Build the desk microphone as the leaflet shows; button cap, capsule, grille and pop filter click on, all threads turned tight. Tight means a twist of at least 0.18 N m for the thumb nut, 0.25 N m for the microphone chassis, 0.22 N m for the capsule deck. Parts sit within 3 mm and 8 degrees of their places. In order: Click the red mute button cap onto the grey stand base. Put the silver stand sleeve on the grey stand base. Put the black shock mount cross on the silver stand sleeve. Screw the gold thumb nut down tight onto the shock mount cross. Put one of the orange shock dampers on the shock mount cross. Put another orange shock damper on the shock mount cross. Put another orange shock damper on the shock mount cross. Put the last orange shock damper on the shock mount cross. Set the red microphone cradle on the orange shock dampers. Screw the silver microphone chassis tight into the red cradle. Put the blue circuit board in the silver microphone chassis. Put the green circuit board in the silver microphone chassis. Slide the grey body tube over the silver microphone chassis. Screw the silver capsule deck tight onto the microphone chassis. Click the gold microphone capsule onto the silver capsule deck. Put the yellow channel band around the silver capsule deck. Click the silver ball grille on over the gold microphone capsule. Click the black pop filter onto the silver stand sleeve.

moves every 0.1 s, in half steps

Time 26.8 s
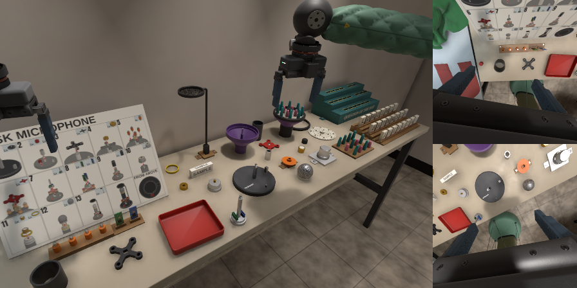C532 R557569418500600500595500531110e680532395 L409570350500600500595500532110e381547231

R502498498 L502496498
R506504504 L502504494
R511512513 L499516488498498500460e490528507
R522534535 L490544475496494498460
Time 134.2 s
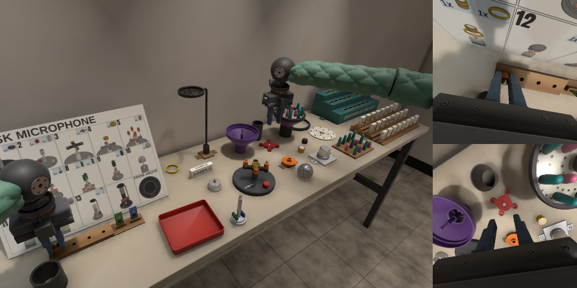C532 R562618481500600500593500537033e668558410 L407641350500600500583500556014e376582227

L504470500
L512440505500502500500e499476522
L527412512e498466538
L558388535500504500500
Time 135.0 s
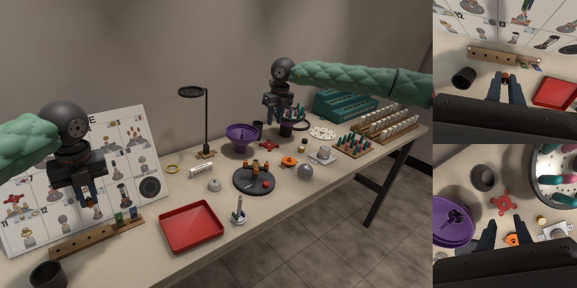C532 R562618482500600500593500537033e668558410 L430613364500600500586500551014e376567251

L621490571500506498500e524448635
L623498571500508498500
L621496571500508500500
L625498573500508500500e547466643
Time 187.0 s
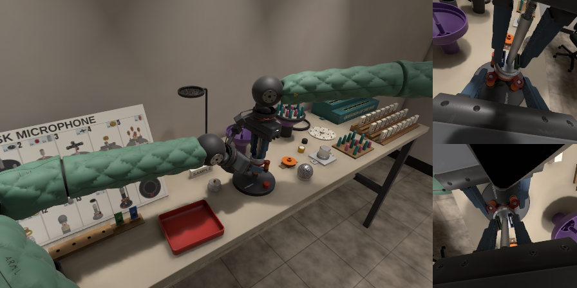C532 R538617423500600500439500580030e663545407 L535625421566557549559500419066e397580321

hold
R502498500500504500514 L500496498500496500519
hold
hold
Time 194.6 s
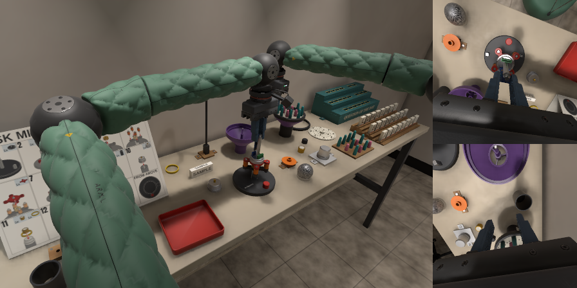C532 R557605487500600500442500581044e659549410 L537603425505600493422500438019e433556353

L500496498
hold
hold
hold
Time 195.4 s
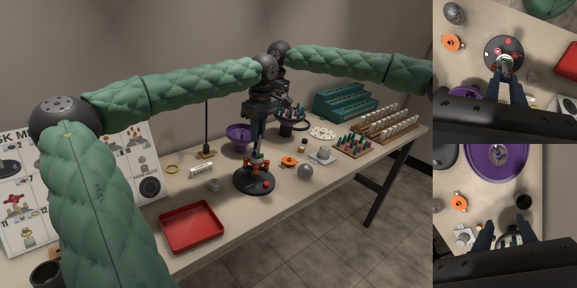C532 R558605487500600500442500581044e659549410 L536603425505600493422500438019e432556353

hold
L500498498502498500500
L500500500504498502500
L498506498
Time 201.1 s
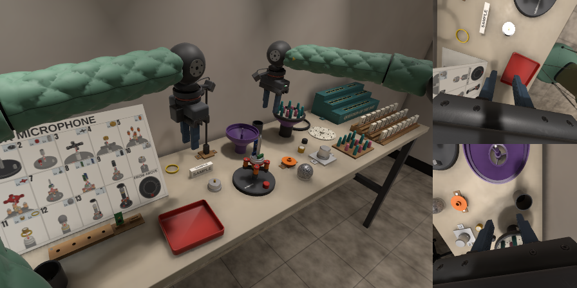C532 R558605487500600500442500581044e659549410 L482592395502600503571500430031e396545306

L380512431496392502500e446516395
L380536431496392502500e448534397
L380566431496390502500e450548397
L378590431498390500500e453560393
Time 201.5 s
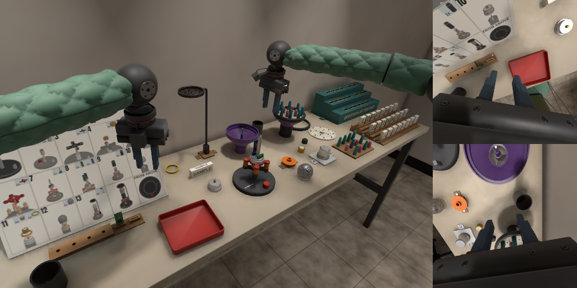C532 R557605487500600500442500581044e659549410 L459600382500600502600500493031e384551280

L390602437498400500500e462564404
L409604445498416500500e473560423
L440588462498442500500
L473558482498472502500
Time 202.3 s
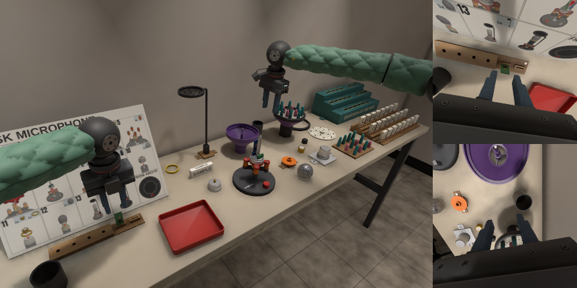C532 R557605487500600500442500581044e659550410 L438626370500600500583500556031e377565259

hold
hold
hold
L506496502
hold
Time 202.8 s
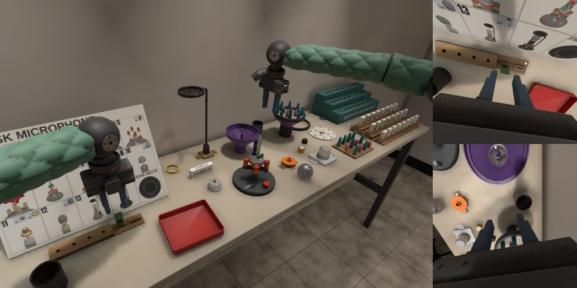C532 R557605487500600500442500581044e659550410 L439626370500600500583500556031e377565260

hold
hold
L502502498
L500508498
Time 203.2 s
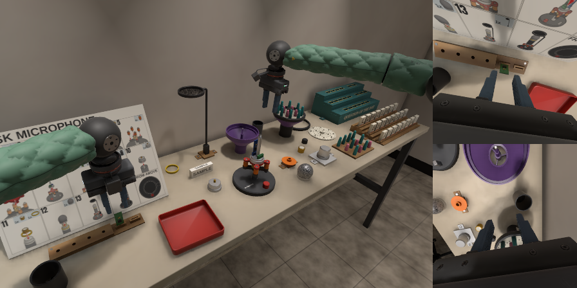C532 R557605487500600500442500581044e659549410 L439627370500600500583500556031e377565260

L500522498
L502532498
L502532498
L502524498
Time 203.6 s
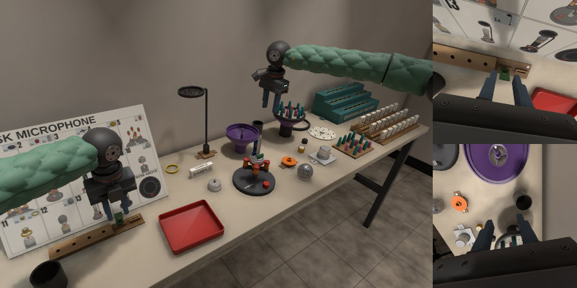C532 R557605487500600500442500581044e659550410 L439633370500600500583500556031e377567260

L502510500
hold
hold
L502496498500500500469
hold
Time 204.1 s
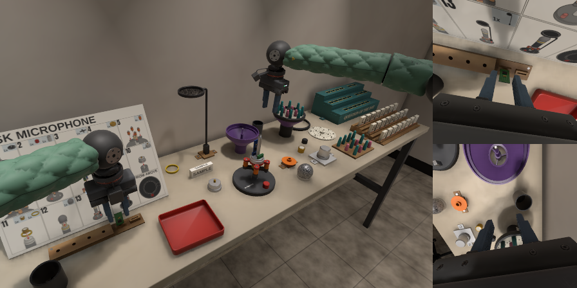C532 R557605487500600500442500581044e659550410 L439634370500600500583500556030e377568260

hold
hold
hold
hold
L504486500
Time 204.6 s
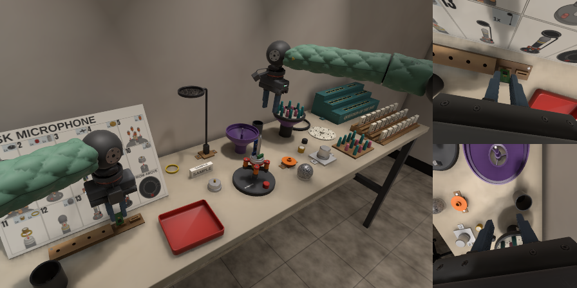C532 R557605487500600500442500581044e659550410 L439634370500600500583500556019e377568260

L504470500e505486516
L506440502e505476512
L516410505e509466521
L547392519e517454553
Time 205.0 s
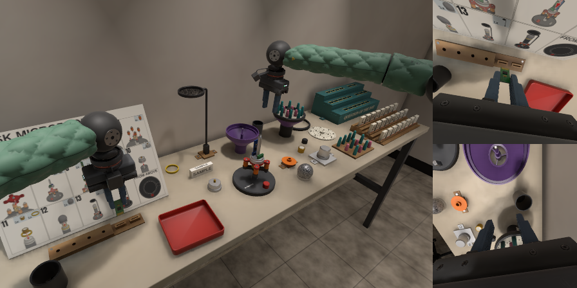C532 R557605487500600500442500581044e659550410 L441620371500600500583500556019e377563261

L582386537498498500500e527436587
L609386553e541422612
L624384561500496500500e553418621
L630382560e564418622
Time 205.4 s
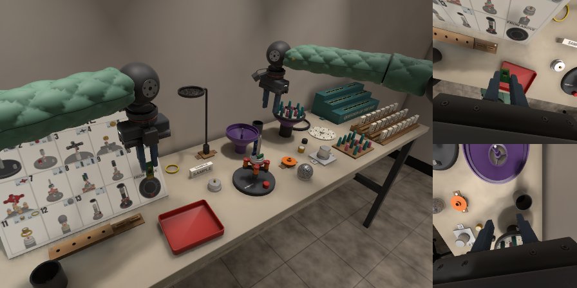C532 R557605487500600500442500581044e659550410 L464596383500600500582500558019e385547280

L630382558500498498500e573418620
L628384558500496498500e581420613
L626388558e589428611
L628386560500498500500e599428608
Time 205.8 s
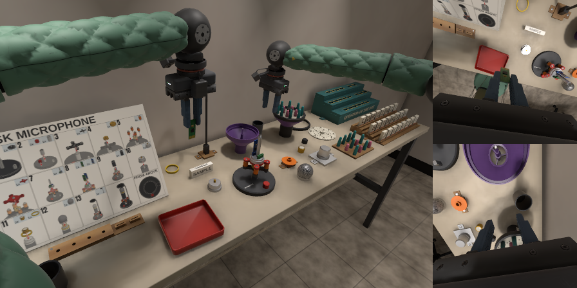C532 R557605487500600500442500581044e659549410 L487575395500600499580500559019e401529303

L630392562500496500500e606432604
L626432558500496498500e604452598
L626474558e600474598
L622536559500498500500e592502603
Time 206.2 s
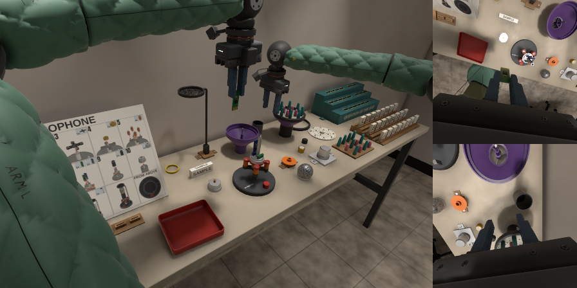C532 R558605487500600500442500581044e659549410 L518561410501600498579501561019e423516322

L620582557500496500500e587524605
L607610550e576542598
L583612539502498498500e559550581
L547612521e532554558
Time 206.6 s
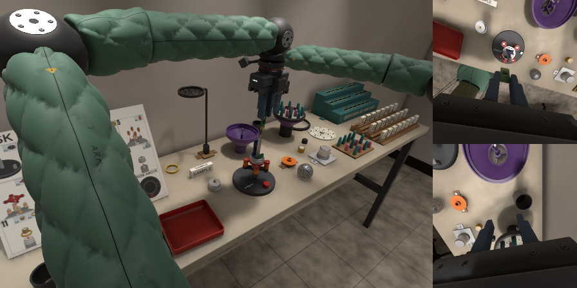C532 R558606488500600500442500581044e659549410 L538580420501600497578501563019e439521341

L518610507e509556544
L500594498e496554530
L496572496e497544524
L498544496
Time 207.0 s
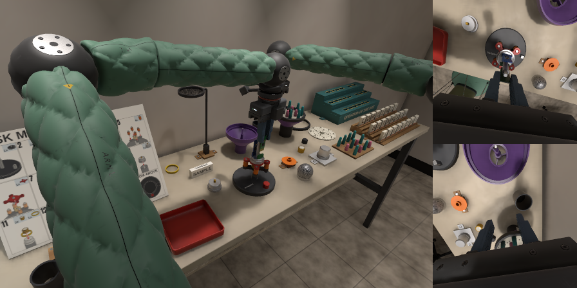C532 R558605487500600500442500581044e659549410 L540602421501600498578500563019e439529346

L500512498
L498500498
hold
hold
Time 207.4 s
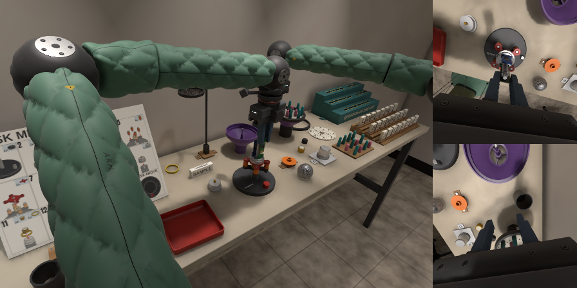C532 R558605487500600500442500581044e659549410 L540603421501600498578500563019e439530347

hold
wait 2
L498496496
L496498494
hold
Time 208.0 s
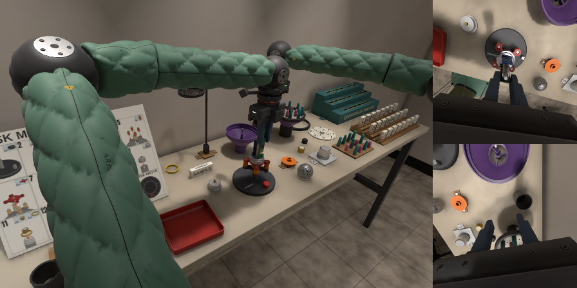C532 R558605487500600500442500581044e659549410 L540603421501600498578500563019e439530347

hold
hold
L500498498498500498500
L500500496
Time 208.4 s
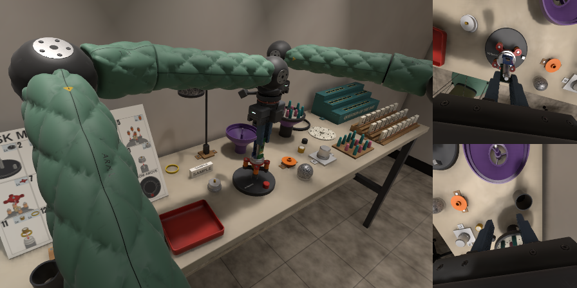C532 R558605487500600500442500581044e659549410 L540603421502600497578500563019e439531347

L498506496498500498500
L498508498
L498508498
hold
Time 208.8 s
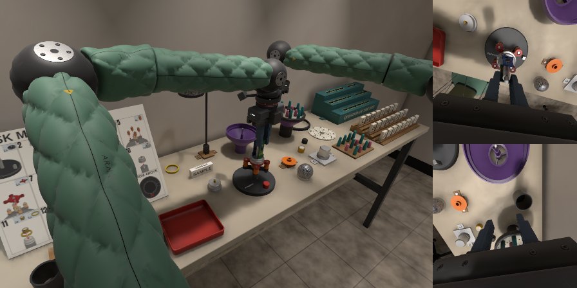C532 R558605487500600500442500581044e659549410 L540605421502600497578500563019e438532347

L500502496
hold
hold
hold
hold
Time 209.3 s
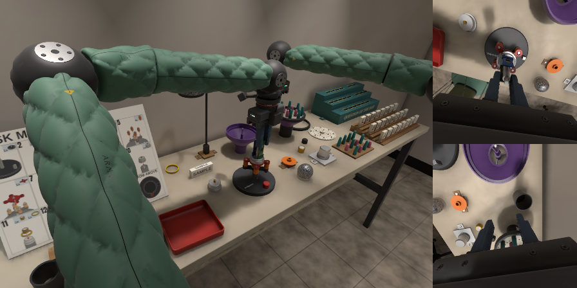C532 R558605487500600500442500581044e659549410 L540606421502600497578500563019e438532347

hold
L498500496
L498506498
L500510498
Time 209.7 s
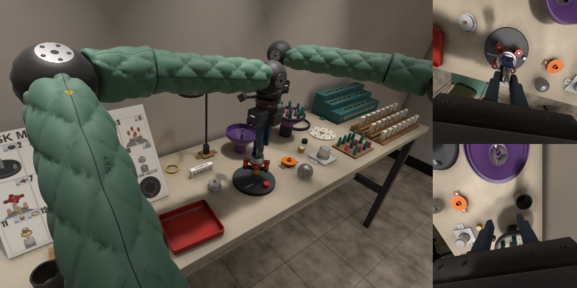C532 R558605487500600500442500581044e659549410 L540606421502600497578500563019e438533347

L500508498
L500504496
hold
hold
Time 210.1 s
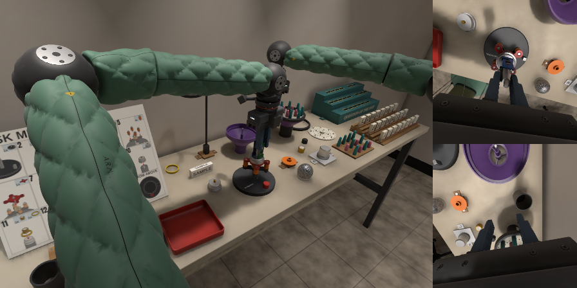C532 R558605487500600500442500581044e659549410 L540608421502600497578500563019e438534348

hold
L498500498500500500512
hold
hold
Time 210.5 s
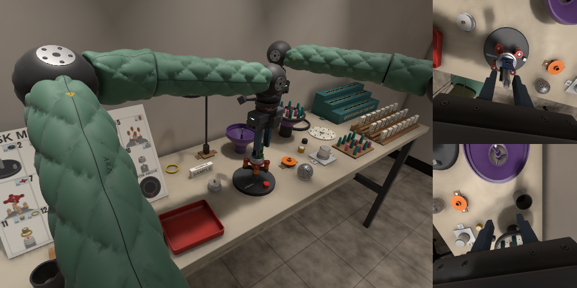C532 R558605487500600500442500581044e659549410 L540608421502600497578500563031e438534348

L500496496
R496502500500504500500 L500490496
R491512509500512500500 L500480496
R481534523500526500526 L498458498e506492500
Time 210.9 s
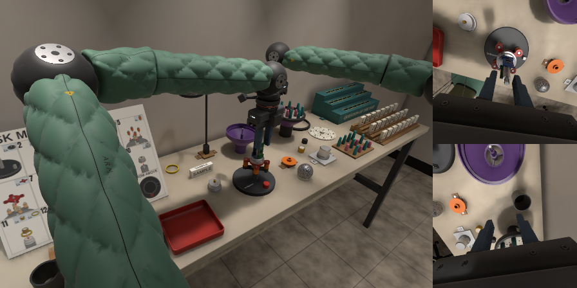C532 R556607489499600500446500584044e658550410 L540606421502600497578500563031e438533347

R468562542500544498500 L498430498e510478495
R467570546500550498500 L496422498e508478494
R472552534502538500500 L492438496e504488496
R487526519502522500500 L471468484e483500487
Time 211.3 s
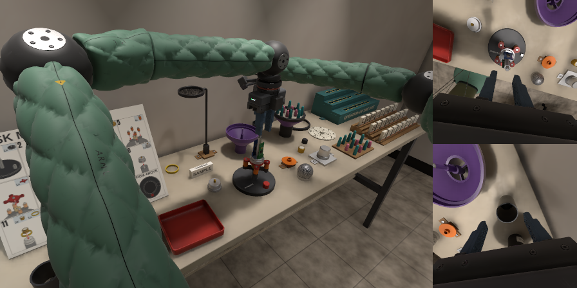C532 R551620497500600499474501596070e648555414 L539593421502600497578500563031e439527344

R494508506 L440482466e454506469
L405496452502500502500e425516448
L382508443e410524435
L372532440502500502500e403536428
